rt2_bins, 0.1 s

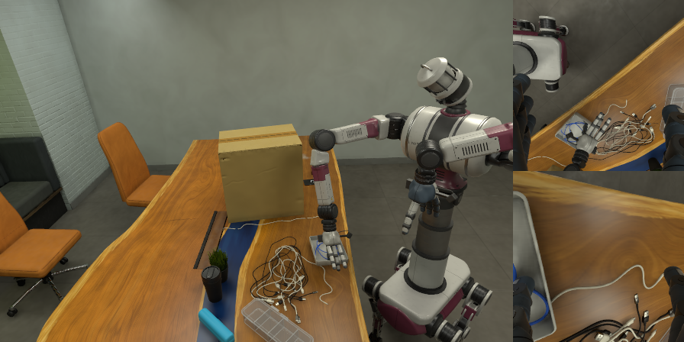R 483 -217 819, 25 37 -89, 50 74 45, 126, tips 0 -76 145, 23 103 129, 0 74 147, -23 103 129. L 480 120 1222, 0 0 -100, 100 0 0, 126, tips 0 76 145, 23 -74 147, 0 -74 147, -23 -74 147. Camera 1423 537 1915, -53 -71 -46, -77 63 -8

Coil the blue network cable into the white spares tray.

0 129 127 128 128 128 128 0 128 128 128 128 128 128 128 128 128 128 128 128 128 128 128 128 128 128 0 128 128 128 128 128 128 128 128 128 128 128 128
